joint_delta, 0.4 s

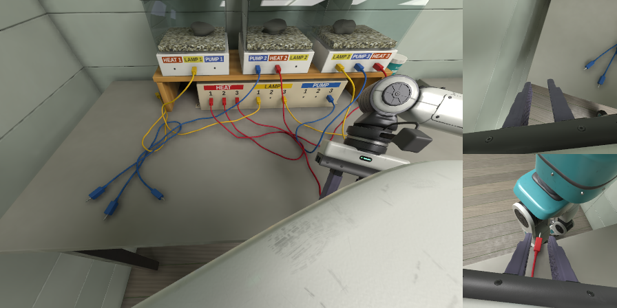R joints 107 106 -110 141 124 -94 -94, 136 -262 56, -42 47 -78, 75 67 1, 31. L joints 149 79 -118 118 99 -94 37, 416 379 215, 38 0 -93, 0 -100 0, 30. Torso joints 389. Base. Head -27 51. Camera 138 -35 416, 56 -29 -78, -45 -89 0

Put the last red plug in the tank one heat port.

R483502482492474518480500 B500500500
